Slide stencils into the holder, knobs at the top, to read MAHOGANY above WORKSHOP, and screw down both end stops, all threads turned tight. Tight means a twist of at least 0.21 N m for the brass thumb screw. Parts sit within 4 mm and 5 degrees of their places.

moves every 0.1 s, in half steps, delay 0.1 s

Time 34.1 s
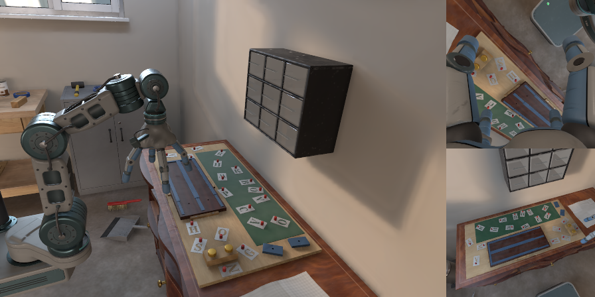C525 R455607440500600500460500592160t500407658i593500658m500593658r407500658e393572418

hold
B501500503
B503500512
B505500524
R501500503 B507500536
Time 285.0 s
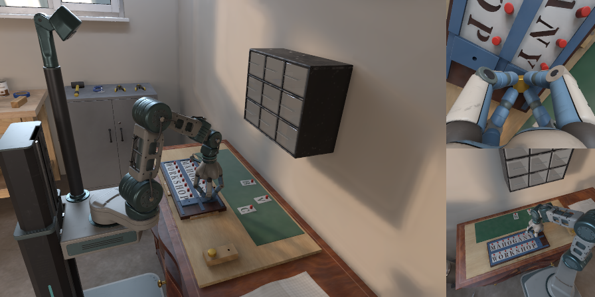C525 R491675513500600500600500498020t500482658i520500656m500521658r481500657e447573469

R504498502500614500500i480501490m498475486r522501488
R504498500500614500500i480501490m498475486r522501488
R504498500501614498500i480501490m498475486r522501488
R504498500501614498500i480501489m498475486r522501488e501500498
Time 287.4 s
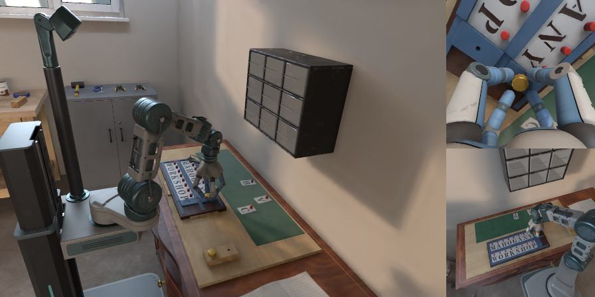C525 R492675513500600500592500538036t500472657i528500658m500527657r472500657e447574469

R499500502501376498500
R500500500501378498500
R500500500500378500500
R502500501498378499500
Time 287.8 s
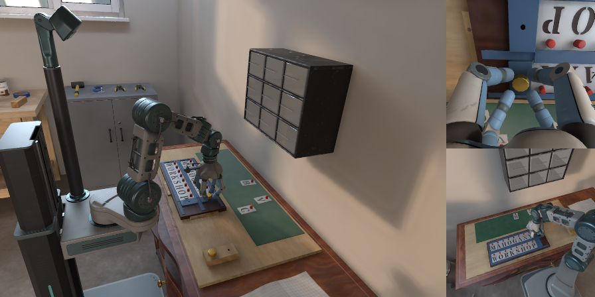C525 R492675513500600501528499596036t500472657i528500658m500527657r472500657e447574469

R500500500498378499500
R500500500500378500500
R500500500500376500500
R500500500500376500500
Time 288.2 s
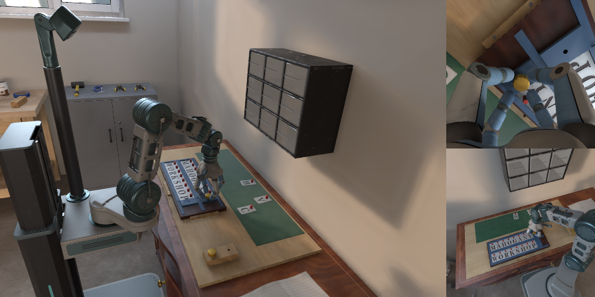C525 R492675513500600500443500582036t500472657i528500658m500527657r472500657e447574469

R498500499500378500500
R500500500501378498500
R500498500501378498500
R500498500500378500500
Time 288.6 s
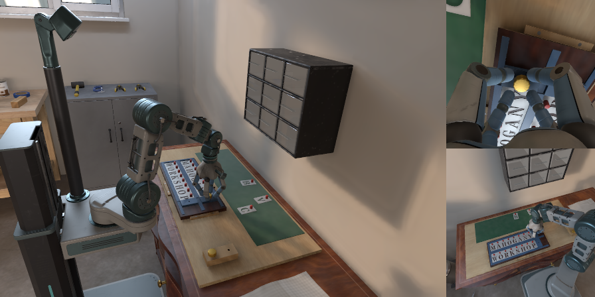C525 R492675513500600500400500506036t500472657i528500658m500527657r472500657e447574469

R500500500500404500500
R500500500500450500500
hold
R500500500
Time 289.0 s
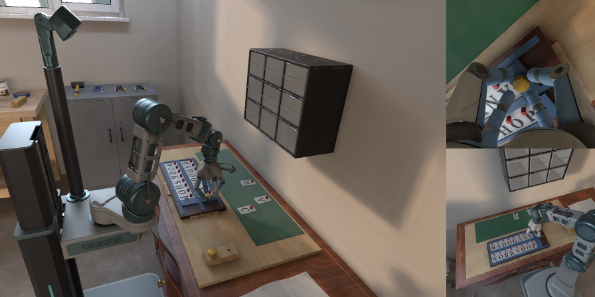C525 R492674513500600500412500453036t500472657i528500658m500527657r472500657e447574469

hold
R500502500t500505500i495500500m500496500r504500500
R498504499500502500500
R498506499500504500500t500505500i495500500m500496500r504500500
R498504499500506500500t500505500i495500500m500496500r504500500
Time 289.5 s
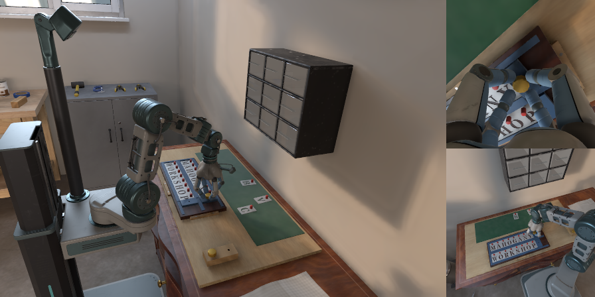C525 R492675513500600500411500454029t500476657i524500658m500524657r475500657e447574469

R500502500500518500500t500505500i495500500m500496500r504500500
R500500500500538500500t500502500i495500500m500496500r504500500
R498500499500564500500i498500499m500499500r501500500e500504496
R498500499500592500500t500506497i490500495m500492496r508500496
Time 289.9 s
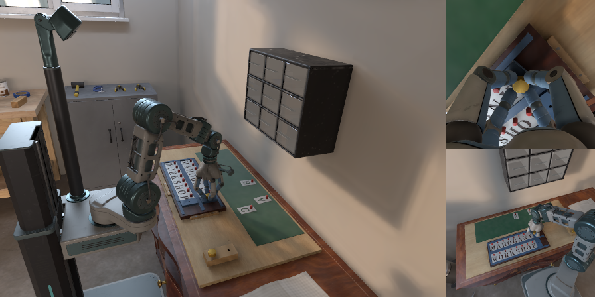C525 R492675513500600500404500472024t500479658i521500659m500522658r478500658e447574469

R500500500500610500500t500512494i482500490m500483491r516500491
R499500502500618500500t500516492i477500487m500478488r523500488
R500498500500618500500r521500489
R500498500500618500500
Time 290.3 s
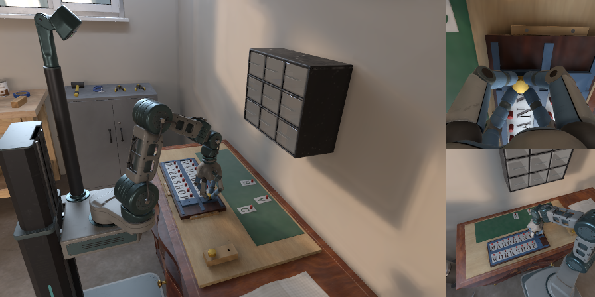C525 R492676512500600500413500549021t500480657i519500657m500520657r480500657e447574468

R500498500500618500500
R500498500500618500500
R500498500500618500500
R500498500502618501500
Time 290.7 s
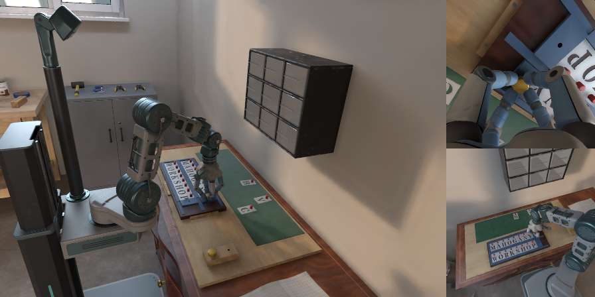C525 R491676513500600500480500598020t500481657i519500657m500520657r480500657e447574469

R500498500502618501500
R500498500500618500500e501504498
R500498500500620500500
R500498500500620500500
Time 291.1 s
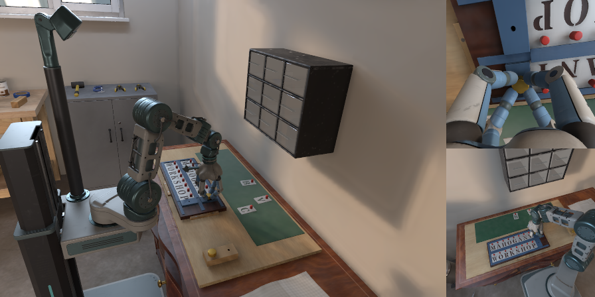C525 R491676513500600500561500579020t500481657i519500657m500520657r480500657e447574469

R500498500501618503500
R500498500502618501500
R500498500500618500500
R500498500500618500500
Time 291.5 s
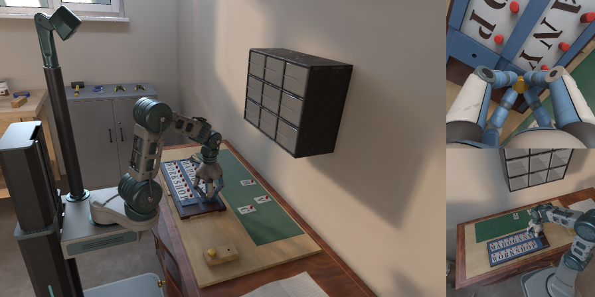C525 R491676513500600500600500505020t500481657i519500657m500520657r480500657e447573469

R500498500500618500500
R500498500500618500500
R500498500500618500500
R500498500500618500500
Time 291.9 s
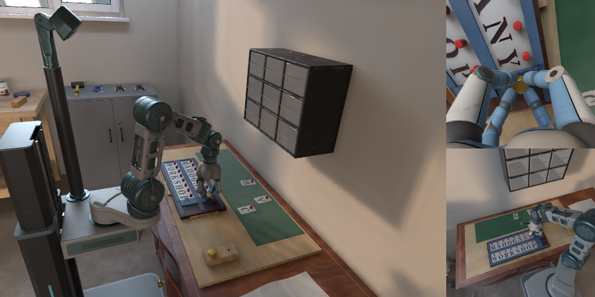C525 R492676513500600500569500427020t500481657i519500657m500520657r480500657e447573470

R500498500500618500500e500502496
R500498500500618500500
R498498499500610500500t500507497i489500495m500489495r511500495
R500498500500596500500t500501500i499500500m500501500r500500499
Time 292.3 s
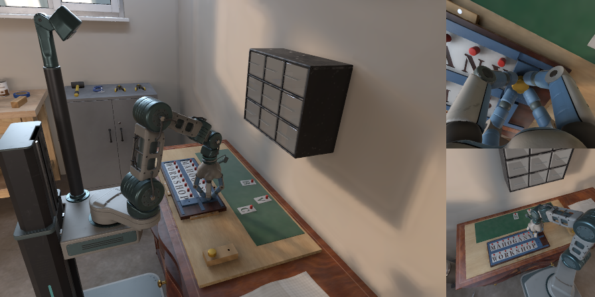C525 R492676513500600500491500400020t500480657i519500657m500520657r480500657e447573470

R498496499500568500500t500498500i502500500m500502500r498500500
Rt500496500i504500500m500504500r496500500
R500498500500486500500t500494499i506500499m500506500r494500500
R500498500500446500500t500494499i506500499r495500500
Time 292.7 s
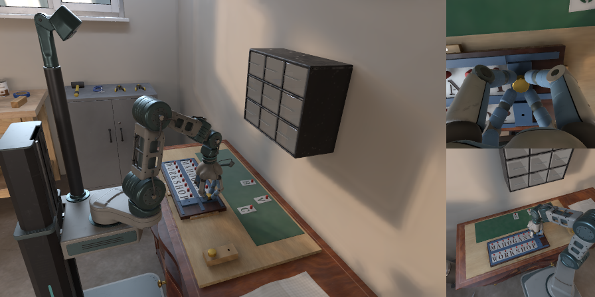C525 R491675513500600500454500411027t500477657i523500658m500523657r477500657e446573471

R500500500500416500500t500496500i504500500m500503500
R500500500500394500500
R500500500500382500500
R500500500500378500500
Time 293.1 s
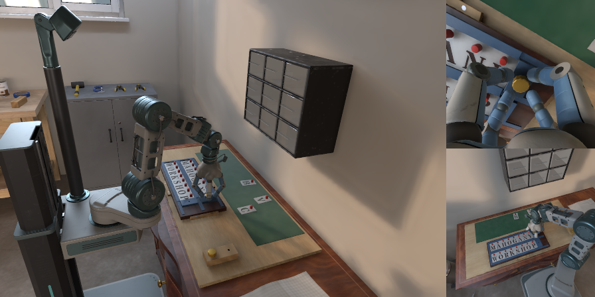C525 R492675513500600500517500401036t500472657i528500657m500527657r473500657e446573470

R501500498500378500500
R500500500500378500500
R500500500500378500500
R500500500500378500500
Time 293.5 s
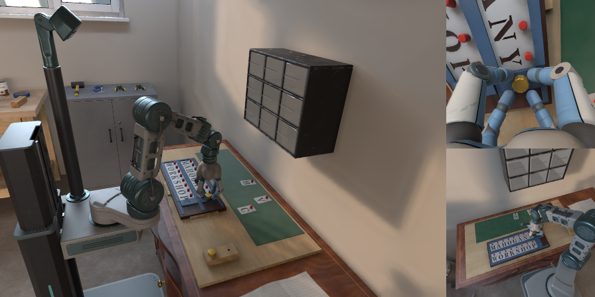C525 R491675513500600500587500451036t500472657i528500658m500527657r473500657e447573470

R500500500500378500500
R500500500500378500500
R500500500500378500500
R500500500500378500500
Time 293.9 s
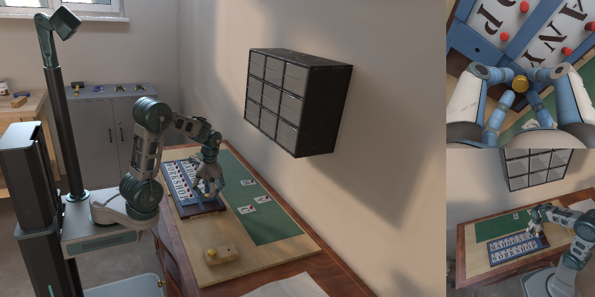C525 R492675513500600500593500537036t500472657i528500658m500527657r473500657e447573470

R500500500500378500500
R500500500500378500500
R500500500500378500500
R500500500500378500500
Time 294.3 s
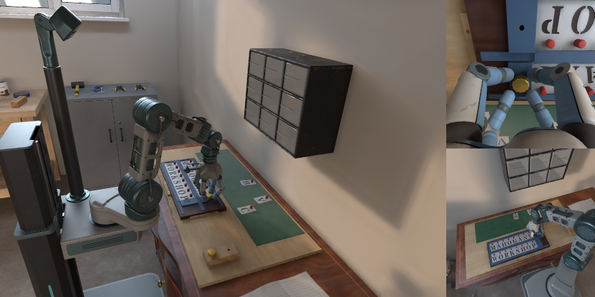C525 R492675513500600500530500595036t500472657i528500658m500527657r473500657e447573469

R500500500501378498500
R500498500501378498500
R498498499500378500500
R500500500498378499500e502506496
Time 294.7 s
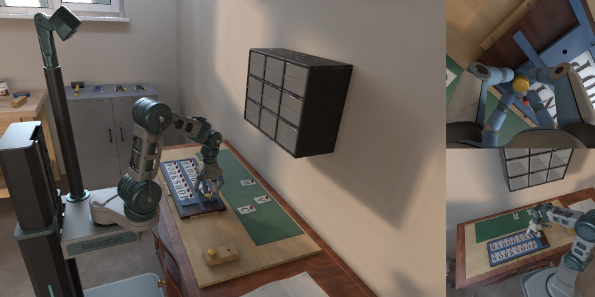C525 R492675513500600501444500583036t500472657i528500658m500527657r473500657e447574469

R500500500500378500500
R498500499500378500500
R500500500501378498500
R500500500501378498500
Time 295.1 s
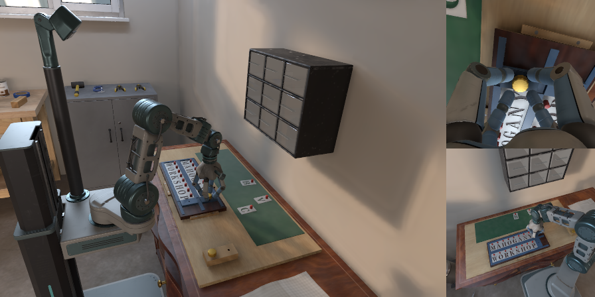C525 R491675513500600500400500509036t500472657i528500658m500527657r473500657e447574468

R501500498500404500500
R500500500500452500500
hold
R500500500
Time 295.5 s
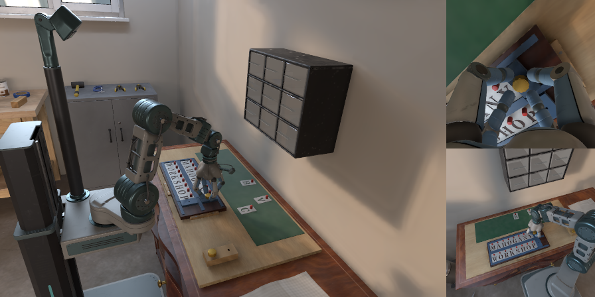C525 R491675513500600500410500456036t500472657i528500658m500527657r473500657e447574468

hold
Rt500504500i495500500m500496500r503500500
R500502500
R500502500500504500500t500504501i495500500r503500501
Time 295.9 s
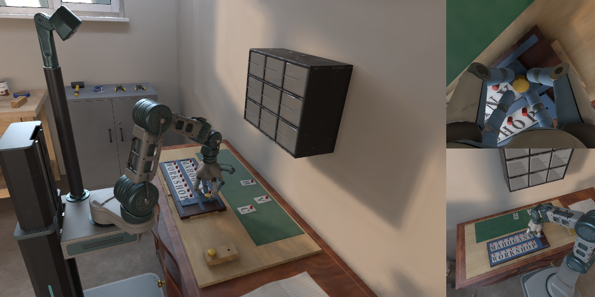C525 R492675513500600500410500456033t500474657i526500658m500526657r474500657e447574468

R500502500500506500500t500504501i495500500m500496501r503500501
R500500500500518500500t500505500i495500500m500496500r504500500
R500500500500536500500t500506499i495500500m500496500r505500500
R500500500500564500500t500502500i500500499m500499500r505500500
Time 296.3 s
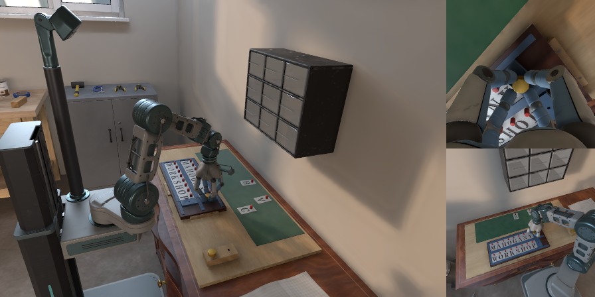C525 R492676513500600500406500465024t500479658i521500658m500522658r477500657e447574468

R499500502500592500500t500503499i495500498m500496499r503500499
R499500502500610500500t500509495i486500493m500487493r511500494
R500500500500616500500t500515492i478500489m500479489r519500489
R500500500500618500500t500516492i476500487m500477487r521500488
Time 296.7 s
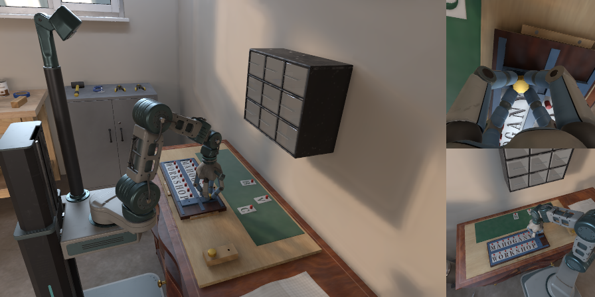C525 R492676513500600500405500532021t500480657i520500658m500521657r480500657e447574469

R500498500499618502500e501504498
R500498500502618501500
R500498500502616501500
R499498502500616500500
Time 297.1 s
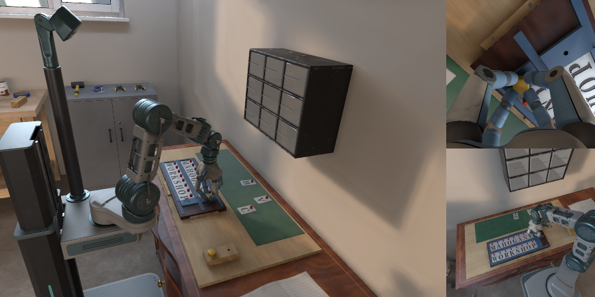C525 R492676512500600500462500593020t500481657i520500657m500520657r480500657e447574469

R499498502500618500500
R500498500500618500500
R500498500500618500500
R500498500500618500500
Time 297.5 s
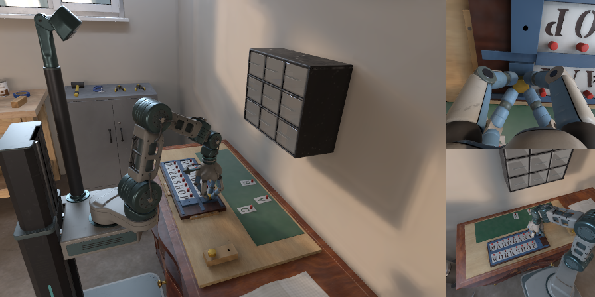C525 R492676512500600500545500589020t500481657i520500657m500520657r480500657e447574469

R500498500500618500500
R500498500502616501500
R500498500502616501500e502502496
R500498500500618500500
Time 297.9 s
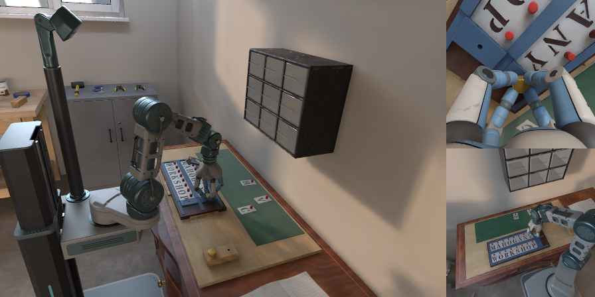C525 R491676513500600500597500525020t500481657i520500657m500520657r480500657e447573470

R500498500500618500500
R502498501500618500500
R500498500500618500500
R500498500500618500500
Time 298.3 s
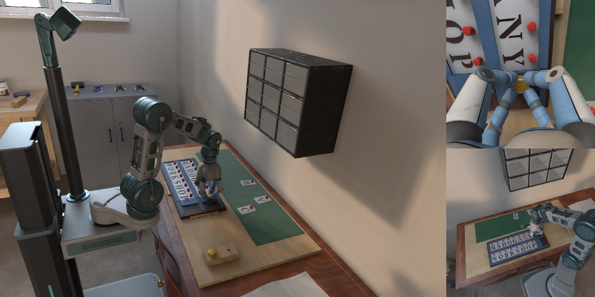C525 R491676513500600500582500443020t500481657i520500657m500520657r480500657e447573470

R500498500500616500500m501478488
R500498500500616500500e501500498
R500498500500618500500m501478488
R500498500500610500500t500507496i488500494m501489494r510500495
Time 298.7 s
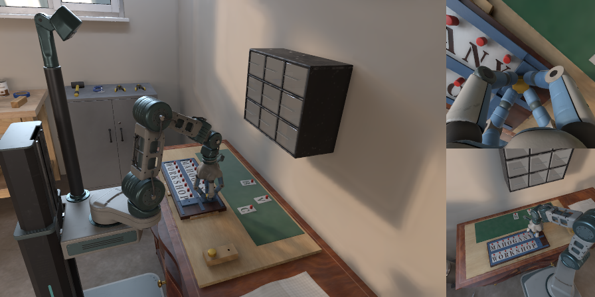C525 R492676513500600500512500401020t500481657i520500657m500520657r480500657e447573470

R500498500500596500500t500501500i501500500m500501500r501500500
R500496500500568500500t500498500i502500500m500502500r498500500
Rt500496500i504500500m500504500r496500500
R500498500500486500500t500493500i506500500m500506500r494500500
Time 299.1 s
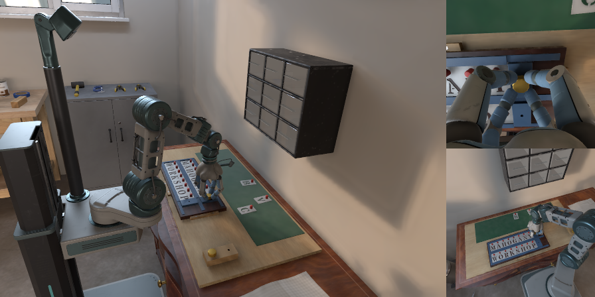C525 R492676513500600500453500412025t500479658i522500658m500523657r478500657e446573471

R500500500500446500500r493500500
R498500499500414500500t500496500m500503500r496500500
R498500499500392500500r499500500
R501500498500382500500
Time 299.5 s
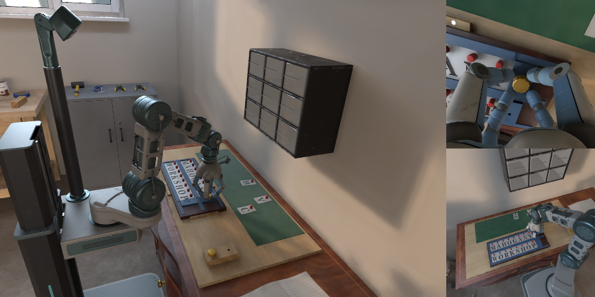C525 R491675513500600500496500400036t500473658i527500658m500528657r472500657e446573471

R502500501500378500500
R500500500500378500500
R498500499500378500500
R500500500500378500500
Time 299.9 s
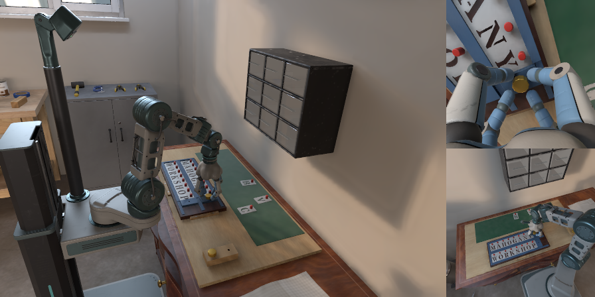C525 R492675513500600500575500433036t500472657i528500658m500527657r473500657e447573470

R500500500500378500500
R500500500500378500500
R500498500501378498500
R500498500501378498500
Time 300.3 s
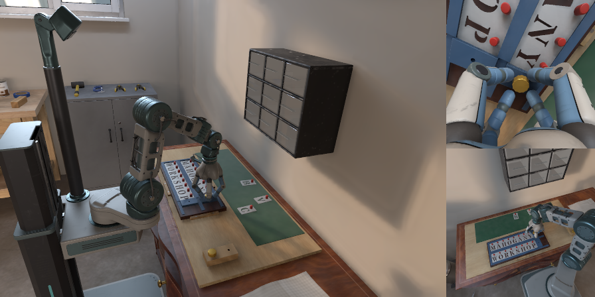C525 R491675513500600500599500516036t500472657i528500658m500527657r473500657e447573470

R500500500500378500500
R500500500498378499500
R500500500498378499500e502506494
R500500500500378500500
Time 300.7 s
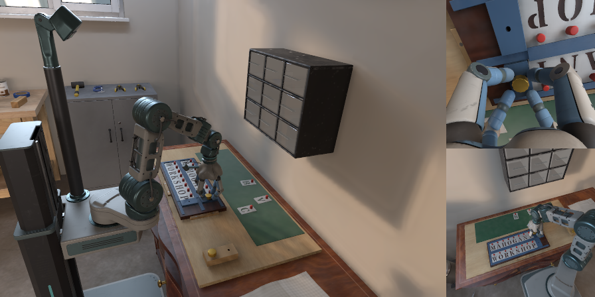C525 R492675513500600500549500587036t500472657i528500658m500527657r473500657e447573469

R501500498500378500500
R501500503500376500500
R499500502500376500500
R500500500500378500500
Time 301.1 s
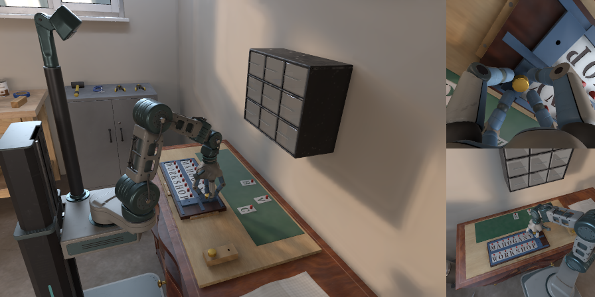C525 R491675513500600500463500593036t500472657i528500658m500527657r473500657e447574469

R501500498501378498500
R500500500501378498500
R500500500500378500500
R500500500498378499500
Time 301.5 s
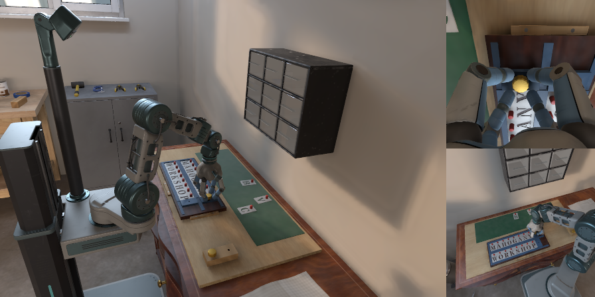C525 R492675513500600501405500530036t500472657i528500658m500527657r473500657e447574468

R500500500500378500500
R498498499500404500500
R500500500500452500500
hold
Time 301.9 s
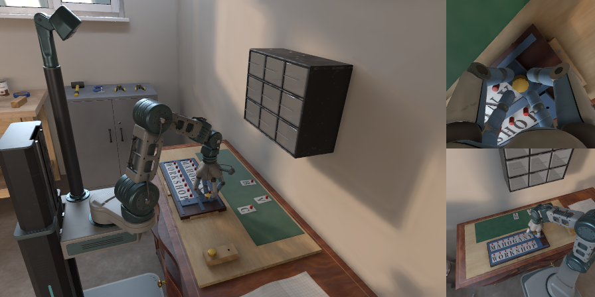C525 R492675513500600500410500456036t500472657i528500658m500527657r473500657e447574469

hold
hold
Rt500505500i494500499m500495500r504500500
R500502500500502500500
R500502500500506500500t500505500i494500500r504500500
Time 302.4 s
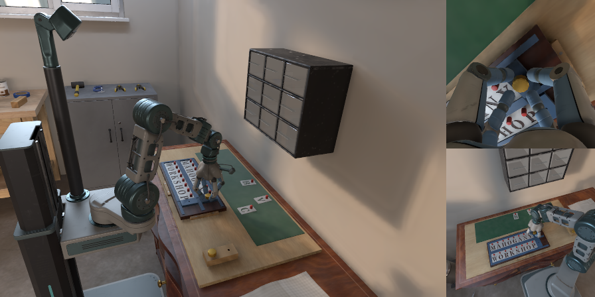C525 R491675513500600500411500455034t500473657i527500658m500527657r473500657e447574469

R500500500500510500500t500505500i496500500m500495500r504500500
R500500500500526500500t500505500i496500500m500495500r504500500
R500500500500548500500t500501500i500500499r504500500
R500500500500580500500t500502499i498500499m500498499r501500499
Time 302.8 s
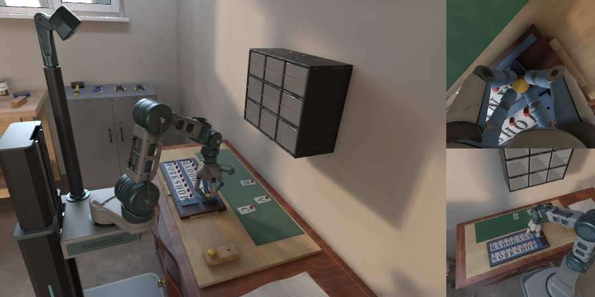C525 R492676513500600500407500464024t500479658i522500658m500522658r478500657e447574469

R500500500500604500500t500507496i489500495m500490495r509500496e499504497
R500500500500614500500t500513493i481500491m500482490r517500491
R500500500500618500500t500516492i477500488m500477488r521500489
R500500500500618500500m500478488
